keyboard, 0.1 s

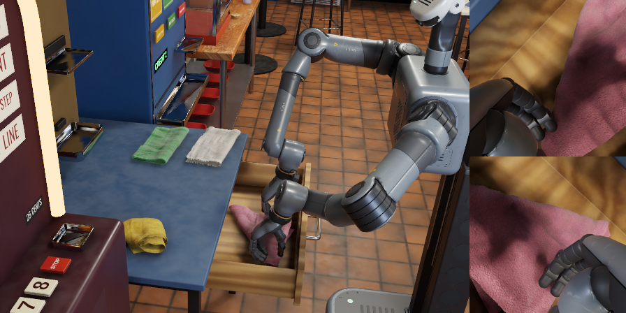R 187 1042 1514, 40 92 -4, -91 40 9, 31, tips 17 23 123, 26 71 124, 6 71 124, -15 71 121. L 144 1043 1316, 29 95 -10, 92 -30 -26, 31, tips 17 -23 123, 26 -70 125, 6 -70 125, -15 -71 121. Base. Camera 1705, 2 48 88, 100 -3 0

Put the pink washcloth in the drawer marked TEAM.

R> f1 L> x1
